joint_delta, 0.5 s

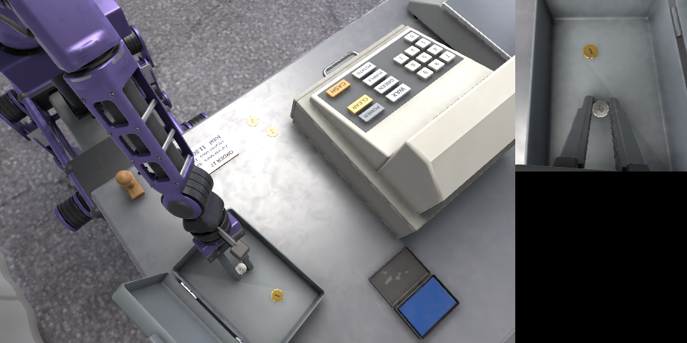R joints -7 53 -3 97 141 -1 42, 659 54 22, 51 2 -86, 5 -100 1, 21. Torso joints 84. Camera 728 27 766, -27 23 -94, 61 79 1

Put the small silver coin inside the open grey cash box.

R501505501496500499502479
